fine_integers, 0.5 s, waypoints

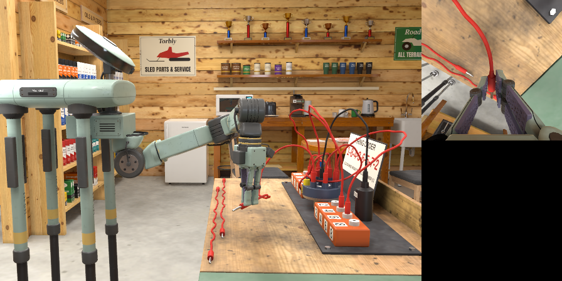R 636 -359 135, -3 -3 -100, 56 -83 1, 15. Base. Camera 563 -1468 432, -3 99 -12, 100 3 0
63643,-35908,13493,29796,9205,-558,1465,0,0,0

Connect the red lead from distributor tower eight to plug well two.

71469,-27399,15097,30877,455,5499,0,0,15,1
